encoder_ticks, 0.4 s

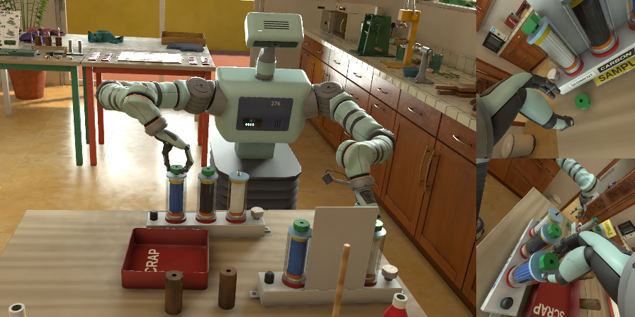R joints 72 85 -44 93 149 -89 -22, 519 -306 995, 0 0 -100, 29 96 0, 26, tips 13 18 105, 20 58 105, 6 56 104. L joints 82 37 -49 69 69 -100 91, 705 164 895, -1 0 -100, -95 -32 1, 48, tips 13 -9 105, 20 -69 105, 5 -70 105. Torso joints 173. Base. Camera 1753 -337 1518, -92 14 -37, 13 99 7
2865,3020,1542,3110,3740,1036,1800,26,13,18,105,20,58,105,6,56,104,2978,2465,1492,2828,2837,915,3085,48,13,-9,105,20,-69,105,5,-70,105,173,0,0,2048

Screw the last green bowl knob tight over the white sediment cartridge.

2862,3021,1543,3110,3740,1038,1797,11,15,43,97,18,46,102,5,44,99,2998,2354,1458,2631,2742,989,3129,48,14,-9,105,20,-69,105,5,-70,105,173,0,0,2048
